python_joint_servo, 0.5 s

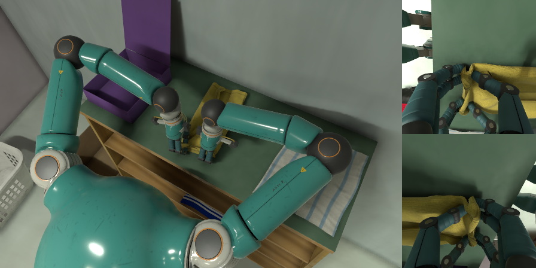R joints 137 65 -89 127 107 -73 -95, 393 -70 865, 1 11 -99, -100 -7 -2, 7, tips 0 -10 140, 12 15 143, -12 13 143. L joints 144 55 -94 124 -72 68 99, 387 21 866, 4 -11 -99, 100 8 3, 11, tips 0 12 141, 12 -16 144, -12 -16 144. Torso joints 324. Base. Camera -59 -319 1758, 47 29 -83, 44 -90 -6
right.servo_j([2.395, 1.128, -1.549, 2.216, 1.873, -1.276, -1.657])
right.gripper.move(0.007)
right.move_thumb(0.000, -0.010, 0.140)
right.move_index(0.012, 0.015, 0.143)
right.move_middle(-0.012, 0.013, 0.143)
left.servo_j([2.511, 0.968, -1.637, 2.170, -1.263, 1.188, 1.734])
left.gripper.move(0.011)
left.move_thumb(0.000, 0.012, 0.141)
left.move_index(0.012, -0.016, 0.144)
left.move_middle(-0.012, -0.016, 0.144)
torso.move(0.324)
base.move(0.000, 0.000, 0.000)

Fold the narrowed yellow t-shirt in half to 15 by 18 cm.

right.servo_j([2.388, 1.124, -1.555, 2.213, 1.843, -1.270, -1.656])
right.gripper.move(0.000)
right.move_thumb(0.000, -0.009, 0.142)
right.move_index(0.012, 0.010, 0.144)
right.move_middle(-0.012, 0.010, 0.145)
left.servo_j([2.510, 0.960, -1.649, 2.167, -1.296, 1.187, 1.742])
left.gripper.move(0.000)
left.move_thumb(0.000, 0.009, 0.142)
left.move_index(0.012, -0.010, 0.144)
left.move_middle(-0.012, -0.011, 0.144)
